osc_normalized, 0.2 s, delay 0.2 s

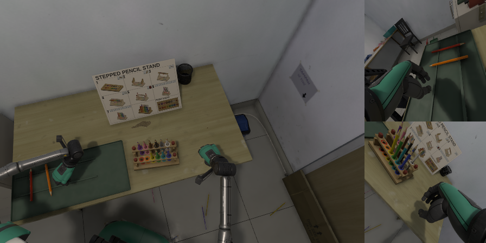R 607 -219 899, 10 -7 -99, 62 78 1, 24, tips 15 27 124, 21 66 125, 4 66 126, -13 67 122, -28 69 110. L 307 360 831, -7 8 -99, 93 -37 -9, 12, tips 15 -33 125, 24 -61 126, 6 -60 126, -10 -40 66, -21 -39 59. Base. Camera 271 -228 1937, 41 16 -90, 37 -93 1

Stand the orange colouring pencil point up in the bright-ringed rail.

[0.000, 0.000, 0.000, 0.000, 0.000, 0.000, 0.50, 0.000, 0.000, 0.000, 0.000, 0.000, 0.000, 0.000, 0.000, 0.000, 0.000, 0.000, 0.000, 0.000, 0.000, 0.000, -0.103, 0.177, -0.049, 0.033, 0.018, -0.200, 0.75, 0.000, 0.000, 0.000, 0.000, 0.000, 0.000, 0.000, 0.000, 0.000, 0.000, 0.000, 0.000, 0.000, 0.000, 0.000, 0.000, 0.000, 0.000]
